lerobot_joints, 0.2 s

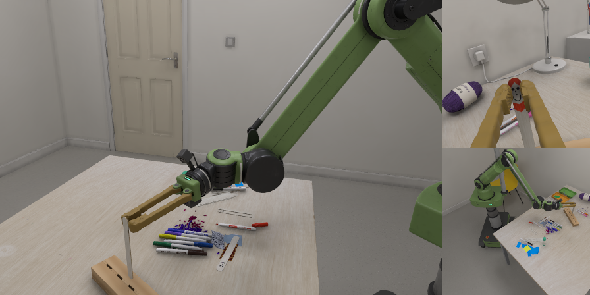R joints -66 51 144 76 40 100, 290 937 919, -26 95 -15, 96 26 0, 11. Torso joints 198. Camera -260 1085 1278, 79 -50 -34, -52 -85 3
{"j1.pos": -65.9, "j2.pos": 51.4, "j3.pos": 144.1, "j4.pos": 75.8, "j5.pos": 40.1, "j6.pos": 99.8, "grip.pos": 11, "t1.pos": 197.9}

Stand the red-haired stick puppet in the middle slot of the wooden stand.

{"j1.pos": -65.8, "j2.pos": 52.3, "j3.pos": 145.0, "j4.pos": 75.8, "j5.pos": 40.2, "j6.pos": 99.8, "grip.pos": 10, "t1.pos": 197.9}
